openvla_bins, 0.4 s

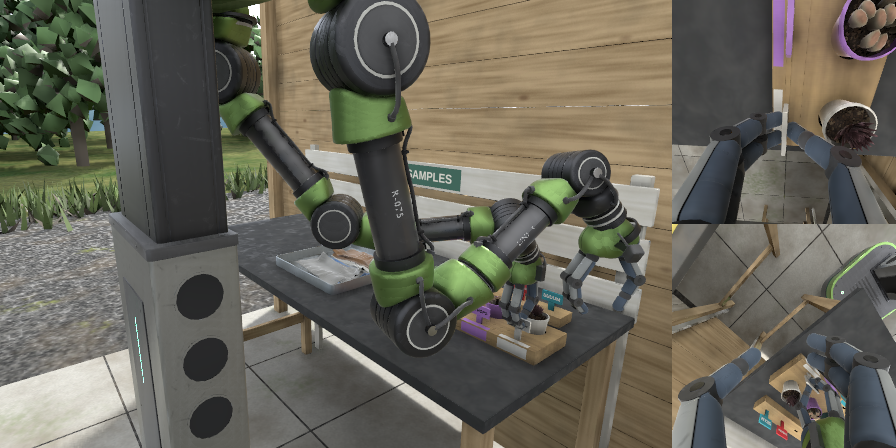R 453 136 748, 1 97 25, -100 1 1, 50, tips 0 -34 145, 12 33 146, -12 33 146. L 397 207 944, -3 97 23, 84 -10 54, 0, tips 0 10 145, 12 -8 146, -12 -7 146. Base. Camera 1320, -1 -97 -25

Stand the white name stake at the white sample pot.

128 128 128 128 128 128 101 128 128 128 128 128 128 128 128 128 128 133 129 128 128 128 0 128 128 128 128 128 128 128 128 128 128 128 128
